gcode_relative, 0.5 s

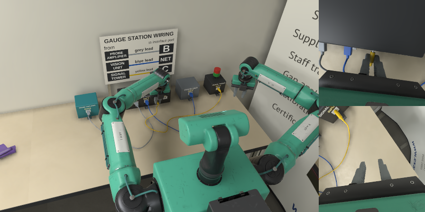R 573 -449 1016, 14 -7 -99, -48 -88 0, 32. L 743 -45 914, 20 0 -98, -1 -100 0, 11. Base. Camera -353 315 1927, 70 -24 -67, -29 -96 3

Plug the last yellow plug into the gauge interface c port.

T1 G91 G1 X-0.8 Y0.2 Z0.7
T2 G91 G1 X16.7 Y-0.6 Z-0.5 A0.0 B0.0 C0.0 S0.1
